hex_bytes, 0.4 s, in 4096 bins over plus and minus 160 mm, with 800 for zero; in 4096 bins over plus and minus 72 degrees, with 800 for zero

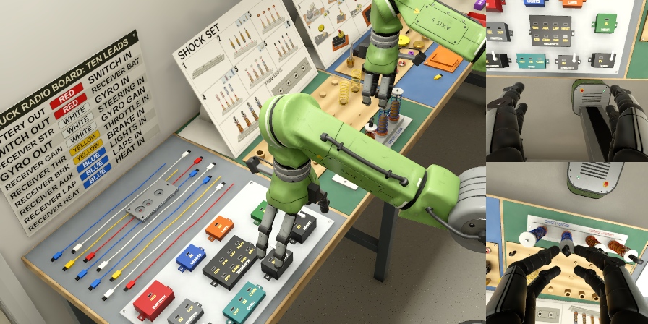R 252 782 1015, 0 100 0, -42 0 -91, 20, tips 19 -18 146, 18 18 146, -18 18 146, -18 -18 146. L 28 758 616, 0 100 0, 61 0 79, 126, tips 18 74 147, 18 -74 147, -18 -74 147, -18 74 147. Base. Camera 910, -6 69 72, 100 8 0

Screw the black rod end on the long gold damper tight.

8548B17FB7FA807276D74800800800800800800800800800800800800800800800800800800000800800800800800800800800800800800800800800800
